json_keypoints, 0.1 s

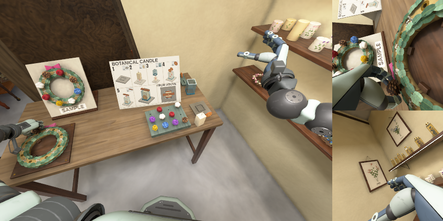R 554 -205 498, 80 60 0, 55 -74 39, 81, tips 13 -10 103, 18 89 104, 3 90 105, -11 90 102. L 406 740 70, 20 50 -84, -92 39 2, 34, tips 12 -14 104, 21 -61 106, 5 -60 105, -9 -36 47. Base. Camera 129 11 673, 63 7 -77, 11 -99 0
{"right": {"points": [457.6, -276.3, 497.8, 526.4, -167.5, 478.8, 581.6, -242.1, 517.6], "thumb": [12.5, -10.3, 103.3], "index": [17.8, 89.0, 104.3], "middle": [3.3, 89.6, 105.3], "ring": [-10.6, 89.9, 102.2]}, "left": {"points": [382.5, 679.8, 171.0, 381.4, 750.4, 70.3, 430.9, 729.3, 69.4], "thumb": [12.1, -14.1, 104.4], "index": [20.9, -60.6, 105.5], "middle": [5.2, -60.4, 105.4], "ring": [-8.6, -35.9, 47.0]}, "base": [0.0, 0.0, 0.000]}

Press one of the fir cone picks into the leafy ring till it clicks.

{"right": {"points": [457.4, -276.4, 497.6, 526.2, -167.5, 478.8, 581.4, -242.2, 517.6]}, "left": {"points": [383.1, 679.1, 180.4, 374.9, 752.7, 79.8, 438.5, 725.6, 78.6], "thumb": [12.1, -6.1, 104.4], "index": [19.9, -70.6, 105.5], "middle": [5.2, -70.4, 105.4], "ring": [-8.6, -34.9, 51.0]}, "base": [0.1, 0.0, 0.000]}
